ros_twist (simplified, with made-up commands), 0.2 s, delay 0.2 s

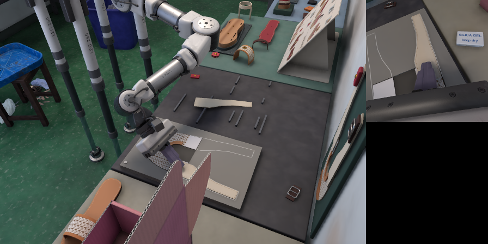R 745 -369 813, 73 2 -68, 2 -100 0, 0. Base. Camera 1099 -760 1485, -46 55 -69, 80 60 -5

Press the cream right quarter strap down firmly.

twist: {linear: {x: -0.004, y: 0.014, z: 0.150}, angular: {x: -0.03, y: 0.02, z: 0.05}}
gripper: {position: 0.040}
cmd_vel: {linear: {x: 0.000, y: 0.000}, angular: {z: 0.00}}
